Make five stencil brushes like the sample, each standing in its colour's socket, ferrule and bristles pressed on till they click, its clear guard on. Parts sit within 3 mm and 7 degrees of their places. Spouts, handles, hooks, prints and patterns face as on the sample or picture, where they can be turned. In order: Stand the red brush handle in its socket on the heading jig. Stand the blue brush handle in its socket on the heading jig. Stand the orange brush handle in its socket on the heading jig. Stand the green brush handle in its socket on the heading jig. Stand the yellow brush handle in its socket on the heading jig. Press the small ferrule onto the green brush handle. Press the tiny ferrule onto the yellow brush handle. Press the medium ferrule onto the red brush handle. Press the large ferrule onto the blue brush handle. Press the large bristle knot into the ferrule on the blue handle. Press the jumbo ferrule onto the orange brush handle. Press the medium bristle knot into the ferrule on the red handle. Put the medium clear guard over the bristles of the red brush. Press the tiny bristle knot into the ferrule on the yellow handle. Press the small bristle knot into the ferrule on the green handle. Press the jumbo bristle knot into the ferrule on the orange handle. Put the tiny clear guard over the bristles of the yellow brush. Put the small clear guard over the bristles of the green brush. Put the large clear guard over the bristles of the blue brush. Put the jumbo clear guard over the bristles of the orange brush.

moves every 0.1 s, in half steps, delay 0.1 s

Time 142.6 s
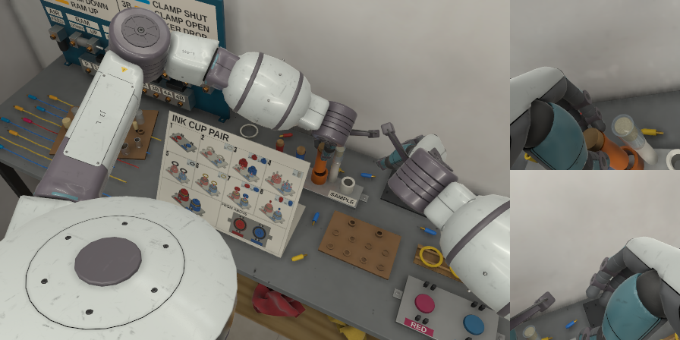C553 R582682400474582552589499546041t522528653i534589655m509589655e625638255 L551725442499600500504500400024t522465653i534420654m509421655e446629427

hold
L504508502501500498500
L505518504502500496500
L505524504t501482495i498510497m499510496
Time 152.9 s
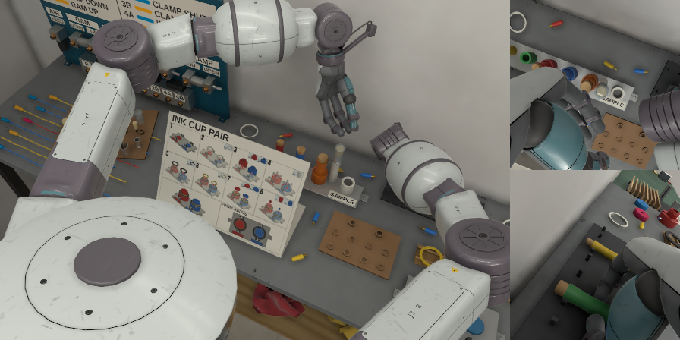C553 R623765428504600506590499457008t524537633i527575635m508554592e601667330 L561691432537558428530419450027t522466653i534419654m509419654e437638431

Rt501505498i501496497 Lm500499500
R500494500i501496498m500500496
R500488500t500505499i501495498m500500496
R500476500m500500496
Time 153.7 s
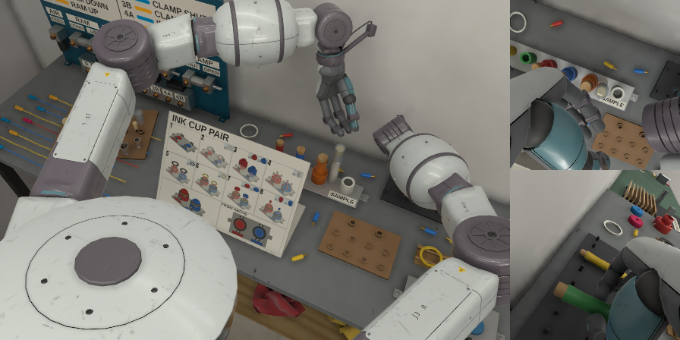C553 R623753428504600507591499458006t524538633i527574635m508554582e603660328 L561691432537558427530419450027t522466654i534418654m509418654e437638431

R465414490510482502500m500501497 L490484520
R452428486514476502500 L482472532
R443446485517472501500 L477464545
R440458483519468501500 L473458554
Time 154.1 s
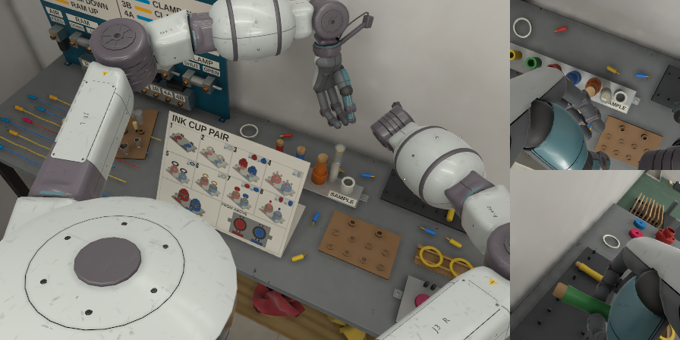C553 R614737426502599517596503473006t524538633i527574635m508555579e610650316 L558686439537558428530419450027t522466654i534418654m509418654e435637431

R438462483519468501500e531472437 L475462550
R438462483521468502500e528476438 L496492509
R438462483521468502500 L520528463e511504500
R440460483521466502500 L531544441
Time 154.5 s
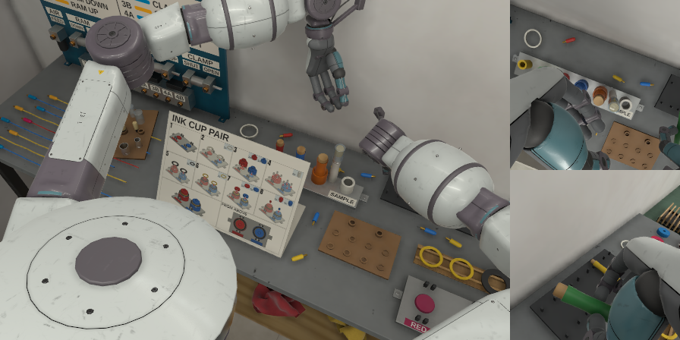C553 R600729424496595531600505496006t524538633i527574635m508555579e616645304 L556684441537558427530419450027t522466654i534418654m509418654e435637431

R442460484521466502500 L529540447
R439466481519468501500 L518536462
R439460485519468501500 L512520477
R438460487519468501500 L505508489
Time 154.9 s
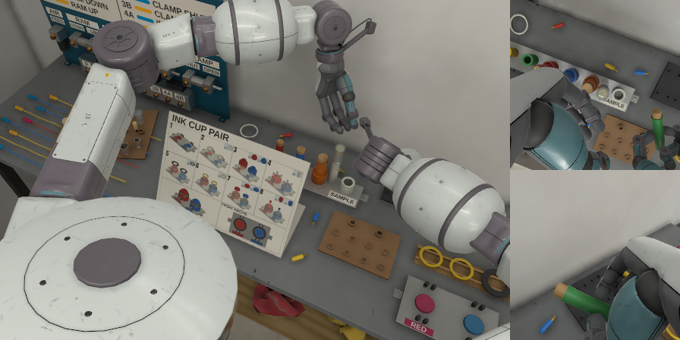C553 R587720421488590542598504520006t524538633i527574635m508555579e620643292 L561691433537558428530419450027t522466654i534418654m509418654e437639431

R439464485521468502500
R445468486519470501500
R455472488516474503500t502505499m500501499
R469480491512482503500
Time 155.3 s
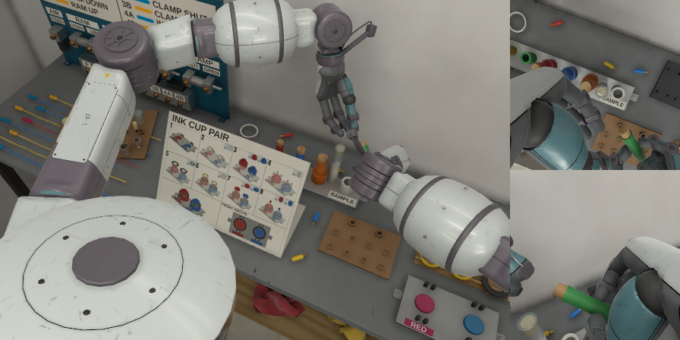C553 R574711418476583551591500542007t524538633i527574636m508556579e623644283 L561691432537558428530419450027t522466654i534418654m509418654e437639432

R478488495507488503500
R490494498504492502500
hold
R500500500500500500500
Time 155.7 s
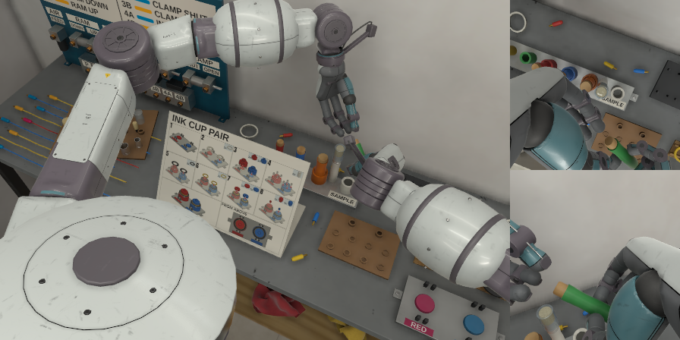C553 R572710417474582552589499546007t525538633i527574636m508556578e623645280 L561691432537558428530419450027t522466654i534418654m509418654e437639432

hold
hold
L504510500496500498500
L509520499491500496500
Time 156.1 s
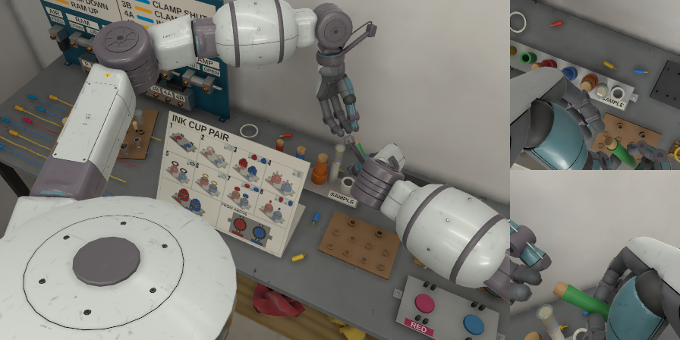C553 R572710417474582552589499546007t525538633i527574636m508556578e623645281 L562692432537558427530418451027t522466654i534418654m509418654e437640432

L515530495489500495500
L516532492489500495500
L517528481e508516501
Re500496500 L515522474e504506500
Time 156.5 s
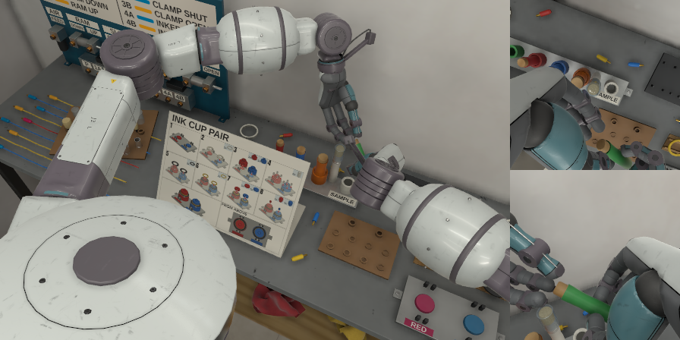C553 R572710418474582552589499546007t525538633i527574636m508556578e623645281 L565698430539551423527414457027t522466654i534418654m509418654e439645432

R501500498 L514514471501498498500e506502500
L510512476
L505510487
hold
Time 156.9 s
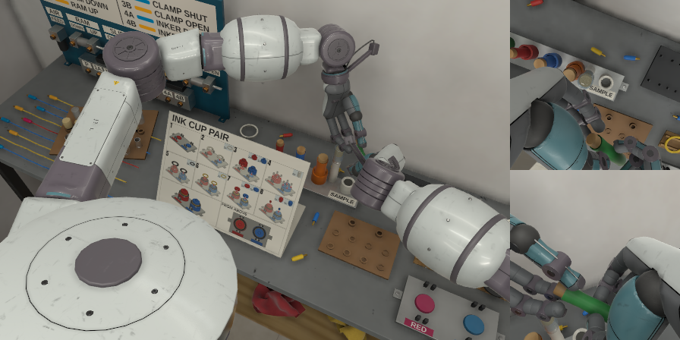C553 R572710417474582552589499546007t525538633i527574636m508556578e623645281 L567700425540551424527414456027t522466654i534418654m509418654e440646432

hold
hold
Lt500496499i500501500m500502500
Lt500493499i500504500m500505500
hold
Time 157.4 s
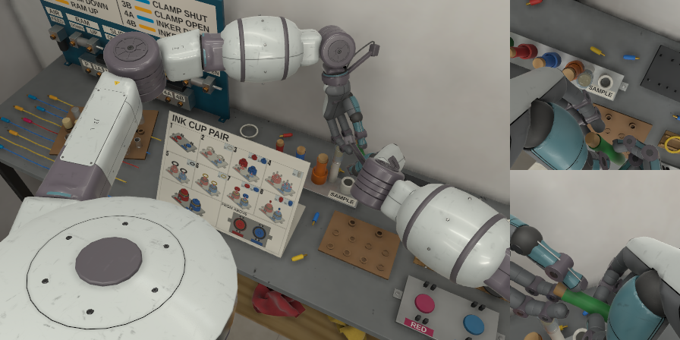C553 R573710417474582552589499546007t525538633i527574636m508556578e623645281 L567700425540551424527414456022t522462653i534420654m509420655e440646432

Li500504500m500505500
Lt499497500i500504500m500505500
Li500504500m500505500
Lt500502500i499500500m500505500
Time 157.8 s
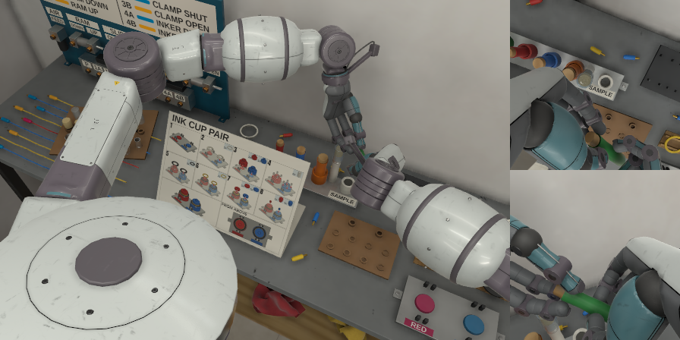C553 R573710417474582552589500546007t525538633i527574636m508556578e623645281 L567700426540551424527414456014t521459653i534424655m509426655e440646432

Lt501495498i499502499m500502498
Lt501487496i499505498m500504497
Lt501489497i500504499m500502498
Lt501489497i500505498m500504498
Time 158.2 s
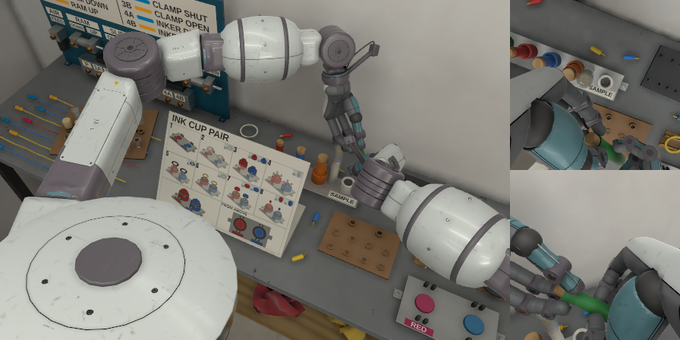C553 R572710417474582552589499546007t525538633i527574636m508556578e623645281 L567700425540551424527414456012t522458652i533425654m509427654e440646432

Lt501489497i499506498
Lm500505498
Lt501488496
hold
Rt501504499i500496498 Li499507498
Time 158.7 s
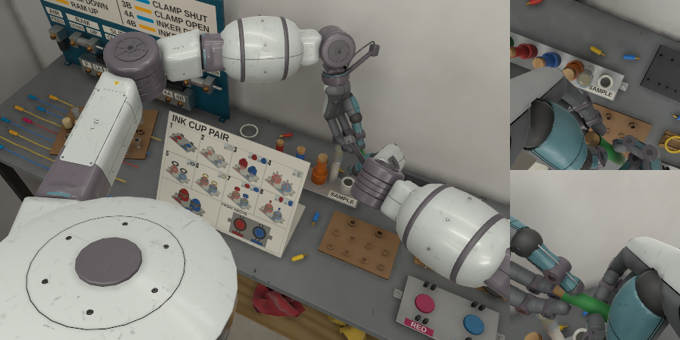C553 R572710417474582552589499546007t525538633i527574636m508556578e623645281 L567700425540551424527414456011t522457652i533425654m509427654e440646432

Rt500501499i500499499 Lt501488497m499506498
Rt500499500i500501500 Lt501487496
L500500500
Rt500499500i500501500 Lt501486496i499508498
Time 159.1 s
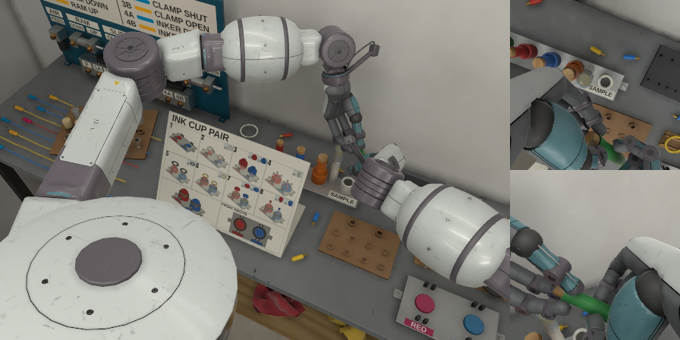C553 R573710417474582552589499546009t525537633i527576636m508556578e623645281 L567701425540551424527414456011t522457652i534425654m509427654e440646432

Rt500499500i500501500
Rt500497500i500503500 Lt501485495m500507497
Rt500494500i499507500m500499504 Li498508497
Rt500496500m500498508 Li498509497
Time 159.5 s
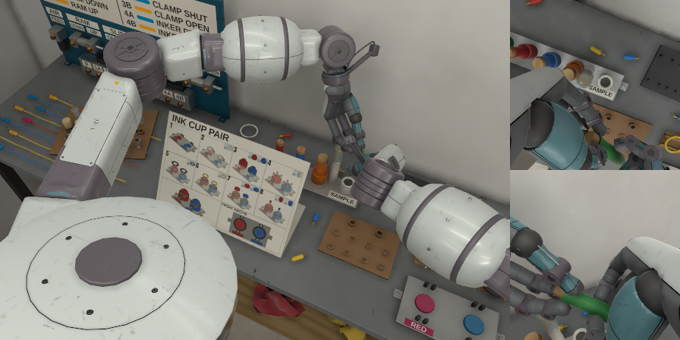C553 R573710417474582552589499546012t525534633i527578636m508556578e623645281 L567701425540551424527414456010t522457652i534425654m509427654e440646432

Rt500499500i499503499m500498509 Lt501485495
R501498498t500502500m500500509 Lt501484495
R503486493
R509472484t500502500m500501504 L497500501
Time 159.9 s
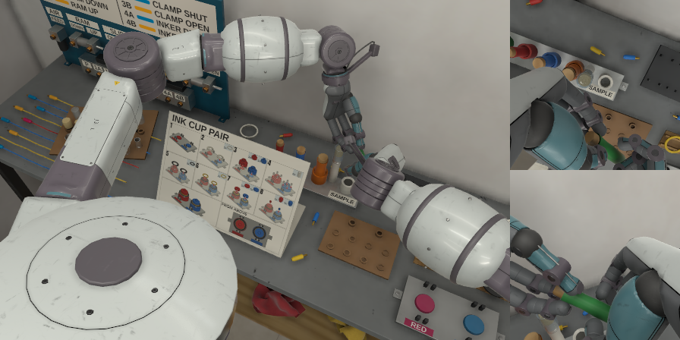C553 R573710417474582551589500546015t524532633i526582635m508554590e623644280 L567701425540551424527414456010t522457652i534425654m509427654e440646432

R518458473 L490500504504500502500
R525456467498502499500 L479500513508500506500
R534472475494508500500 L465498522516500509500
R549494488489516500500e499482491 L451498529523500512500
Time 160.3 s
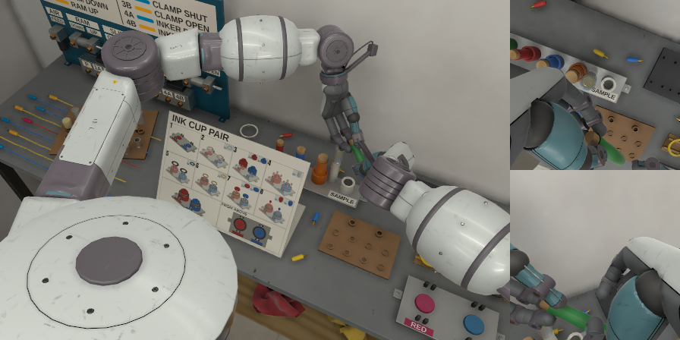C553 R577702412475582551590499545014t524534633i526582635m508555592e624641272 L564701427538555426529417453010t522457652i534425654m509427654e437644432

R561520500487522501500e496488509 L438500539529500514500e464454498
R571532506483526499500 L429500544530500517500e460452496
R581542508480530500500 L427500545532500518500e458456496
R588544509478534500500 L428502543533500518500e463462495
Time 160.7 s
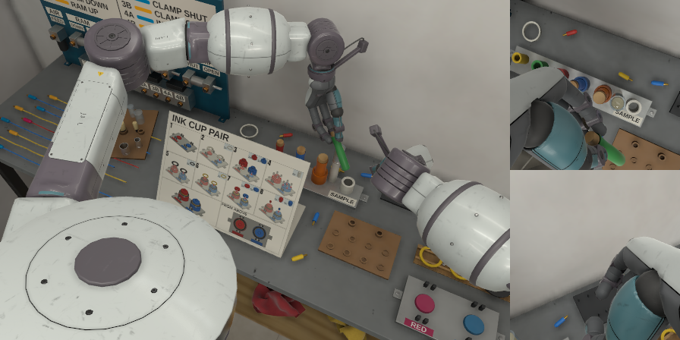C553 R590707411482587546595504530014t524534633i526582635m508555592e623640276 L550701436532572439537431438010t522457652i534425654m509427654e429635432

R591544510479534498500 L429498544533500518500e464462493
R591546510477534497500 L428502543533500518500e466462492
R591546510477534497500 L428504543533500518500
R590546512479534498500 L428502543533500518500
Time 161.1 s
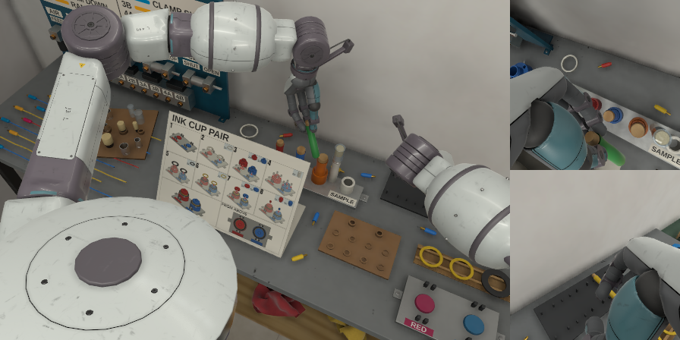C553 R610716413492593535600506505014t524534633i526582635m508555592e621640286 L535702446522588458545453424010t522457652i534425654m509427654e421628430

R591550510479534498500 L428504541532500518500
R593546511479534498500 L428504541532500518500e471476492
R593546511479534498500 L431504540532500518500e473474491
R590548512479534498500 L434504539532498518500
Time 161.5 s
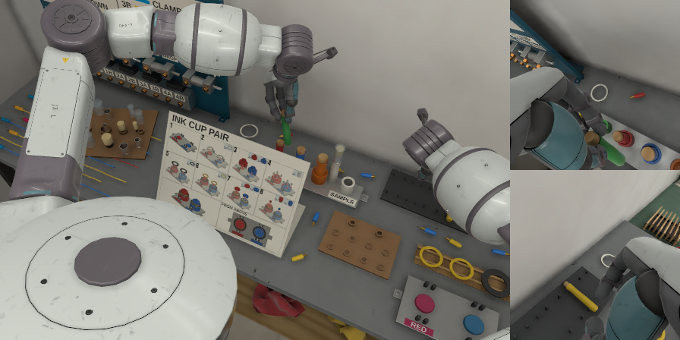C553 R631728414500598520597505477014t524534633i526582635m508555592e618644298 L517704457509598482549480415010t522457652i534425654m509427654e414623429

R584552512482530497500 L442510534528498516500
R570566508482526497500 L452530527522500514500
R552578506488518497500 L468548519514500508500e497510503
R532580507493510497500 L482564512508500506500
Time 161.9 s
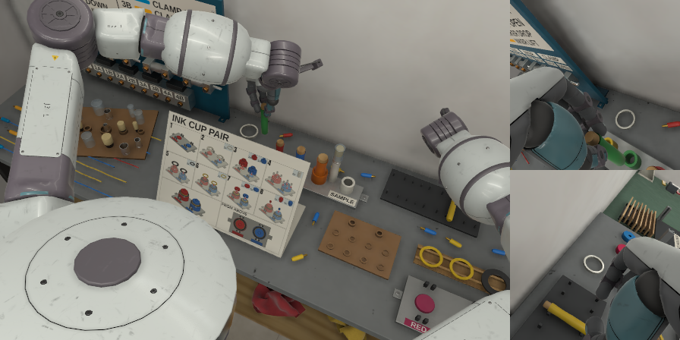C553 R645739415502600508592501460014t524534633i526582635m508555592e613652312 L507707463501600498550497414010t522457652i534425654m509427654e411623429

R514566502 L492574503
R504544502501502498500 L499572502
R500520500 L500556500e512524507
L498538499e511516505
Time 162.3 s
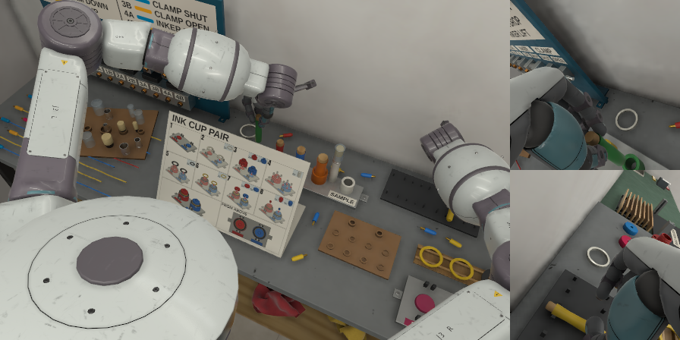C553 R648751416503600506590500457014t524534633i526582635m508555592e612658315 L506723464499600500550500414010t522457652i534425654m509427654e413629431

L501518498e506508502
Le502502501
hold
L500498500
